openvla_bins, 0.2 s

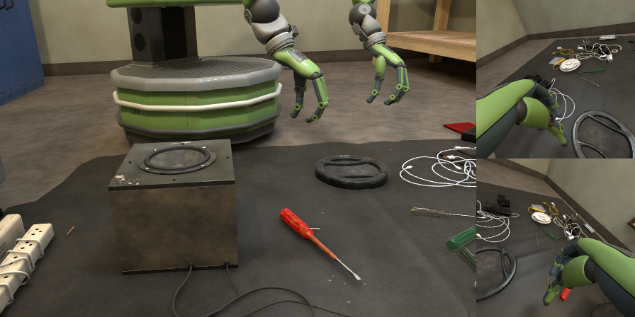R 152 -105 910, 6 90 44, 69 28 -66, 35, tips 15 14 147, 23 64 143, 6 65 143. L 400 -169 1097, -17 97 19, -81 -25 54, 34, tips 15 -15 147, 23 -63 143, 6 -65 143. Camera 453, -4 -93 -36

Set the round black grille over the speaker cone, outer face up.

154 145 145 131 133 129 74 128 130 128 128 128 128 128 128 128 129 142 140 120 122 136 77 128 131 127 129 125 129 128 127 128
